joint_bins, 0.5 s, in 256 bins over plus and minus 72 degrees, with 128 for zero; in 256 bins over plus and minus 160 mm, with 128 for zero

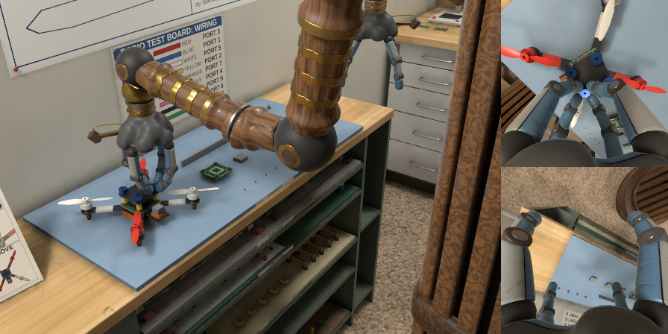R joints 71 46 -89 105 47 -101 -60, 602 -354 1061, 0 0 -100, 0 100 0, 195, tips 0 -110 179, 109 0 179, 0 109 179, -109 0 179. L joints -31 12 50 97 -9 -104 -168, 587 347 956, 0 0 -100, 83 55 0, 18, tips 0 19 179, 17 0 180, 0 -19 180, -21 0 179. Torso joints 631. Base. Camera -449 736 1598, 73 -47 -49, -55 -83 -3

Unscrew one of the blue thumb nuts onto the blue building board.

128 128 128 128 128 128 128 255 128 128 128 128 128 128 128 128 128 128 128 128 120 130 138 128 125 129 172 1 128 123 126 124 128 124 127 134 125 134 128 125 128 128 128 128
